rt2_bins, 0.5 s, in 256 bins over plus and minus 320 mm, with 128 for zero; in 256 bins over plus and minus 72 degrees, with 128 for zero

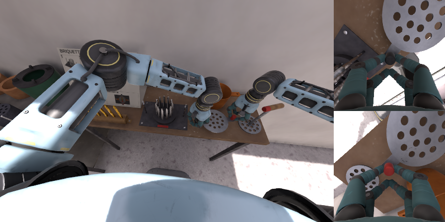R 454 -306 875, 1 1 -100, 56 83 1, 13, tips 19 -16 129, 19 14 130, -19 4 130, -19 -5 130. L 391 -104 875, 0 0 -100, -70 -72 0, 14, tips 19 16 130, 19 -13 130, -19 -5 130, -19 5 130. Base. Head 7 57. Camera 123 5 1368, 53 7 -84, 12 -99 0

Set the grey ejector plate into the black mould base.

0 119 142 155 128 129 103 255 128 128 128 128 128 128 128 128 128 128 128 128 141 144 155 127 128 102 255 128 128 128 128 128 128 128 128 128 128 128 128 128 128 128 128 128
